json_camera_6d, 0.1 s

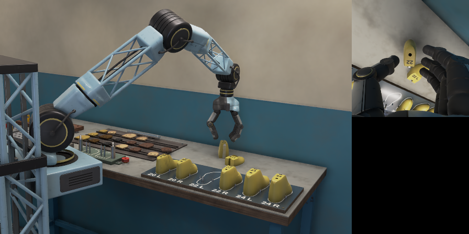R 213 79 1871, -3 97 22, 100 2 3, 50, tips 0 -38 176, 30 35 178, 0 35 178, -30 35 178. Base. Camera 594, 3 -97 -23
{"arm": {"position": [0.213, 0.079, 1.871], "rotation": [-0.025, -0.225, 0.974, 0.999, 0.022, 0.030], "gripper": 0.050, "thumb": [0.000, -0.038, 0.176], "index": [0.030, 0.035, 0.178], "middle": [0.000, 0.035, 0.178], "ring": [-0.030, 0.035, 0.178]}, "base": [0.000, 0.000, 0.000]}

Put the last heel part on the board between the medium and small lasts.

{"arm": {"position": [0.213, 0.083, 1.872], "rotation": [-0.024, -0.226, 0.974, 0.999, 0.020, 0.029], "gripper": 0.049, "thumb": [0.000, -0.038, 0.175], "index": [0.030, 0.035, 0.178], "middle": [0.000, 0.035, 0.178], "ring": [-0.030, 0.036, 0.178]}, "base": [0.000, 0.000, 0.000]}
